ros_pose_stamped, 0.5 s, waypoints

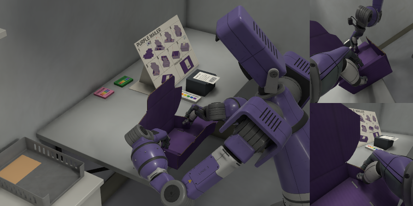R 499 -155 41, 53 21 -82, 50 -86 11, 0, tips 18 43 123, 20 54 126, 4 53 124, -13 51 121. L 469 89 58, 0 -26 -97, 1 97 -26, 34, tips 15 -26 123, 21 -73 125, 4 -76 125, -13 -72 122. Base. Camera -322 1396 1273, 45 -71 -54, -85 -53 0
right_pose: {position: {x: 0.4989, y: -0.1552, z: 0.0406}, orientation: {x: -0.916, y: -0.264, z: -0.299, w: 0.027}}
right_gripper: {position: 0.0000}
right_thumb: {thumb_x: 0.0184, thumb_y: 0.0428, thumb_z: 0.1227}
right_index: {index_x: 0.0196, index_y: 0.0544, index_z: 0.1258}
right_middle: {middle_x: 0.0039, middle_y: 0.0528, middle_z: 0.1243}
right_ring: {ring_x: -0.0127, ring_y: 0.0505, ring_z: 0.1214}
left_pose: {position: {x: 0.4686, y: 0.0894, z: 0.0580}, orientation: {x: -0.005, y: -0.991, z: 0.132, w: 0.002}}
left_gripper: {position: 0.0339}
left_thumb: {thumb_x: 0.0153, thumb_y: -0.0257, thumb_z: 0.1234}
left_index: {index_x: 0.0209, index_y: -0.0734, index_z: 0.1251}
left_middle: {middle_x: 0.0038, middle_y: -0.0756, middle_z: 0.1248}
left_ring: {ring_x: -0.0129, ring_y: -0.0723, ring_z: 0.1217}
base: {forward: 0.0000, left: 0.0000, turn_left: 0.000}

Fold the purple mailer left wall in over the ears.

right_pose: {position: {x: 0.4999, y: -0.1552, z: 0.0260}, orientation: {x: -0.921, y: -0.264, z: -0.286, w: 0.031}}
right_thumb: {thumb_x: 0.0199, thumb_y: 0.0733, thumb_z: 0.1058}
right_index: {index_x: 0.0188, index_y: 0.0330, index_z: 0.1159}
right_middle: {middle_x: 0.0049, middle_y: 0.0441, middle_z: 0.1197}
right_ring: {ring_x: -0.0118, ring_y: 0.0457, ring_z: 0.1192}
left_pose: {position: {x: 0.4697, y: 0.0892, z: 0.0289}, orientation: {x: -0.004, y: -1.000, z: -0.007, w: 0.003}}
left_gripper: {position: 0.0159}
left_thumb: {thumb_x: 0.0150, thumb_y: -0.0323, thumb_z: 0.1229}
left_index: {index_x: 0.0209, index_y: -0.0682, index_z: 0.1243}
left_middle: {middle_x: 0.0038, middle_y: -0.0736, middle_z: 0.1248}
left_ring: {ring_x: -0.0128, ring_y: -0.0703, ring_z: 0.1217}
